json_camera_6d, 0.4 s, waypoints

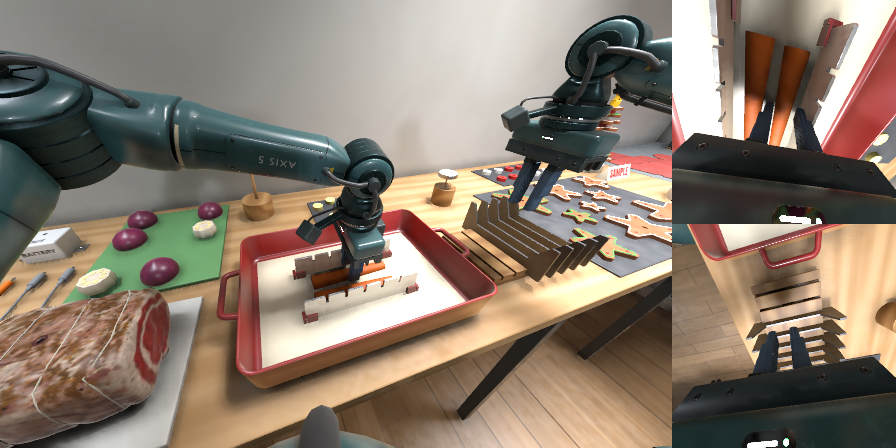R 332 -43 395, -1 82 57, -31 -54 78, 18. L 28 83 430, -5 74 67, -31 -65 69, 29. Base. Head -3 34. Camera 338, 0 -83 -56
{"right": {"position": [0.332, -0.043, 0.395], "rotation": [-0.951, 0.169, -0.260, -0.310, -0.543, 0.780], "gripper": 0.018}, "left": {"position": [0.028, 0.083, 0.430], "rotation": [-0.951, 0.174, -0.257, -0.306, -0.650, 0.695], "gripper": 0.029}, "base": [0.000, 0.000, 0.000], "head": [-0.055, 0.600]}

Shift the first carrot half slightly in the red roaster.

{"right": {"position": [0.332, -0.043, 0.395], "rotation": [-0.951, 0.169, -0.260, -0.310, -0.544, 0.780], "gripper": 0.018}, "left": {"position": [0.045, 0.053, 0.381], "rotation": [-0.954, 0.169, -0.246, -0.298, -0.472, 0.830], "gripper": 0.029}, "base": [0.000, 0.000, 0.000], "head": [-0.054, 0.600]}
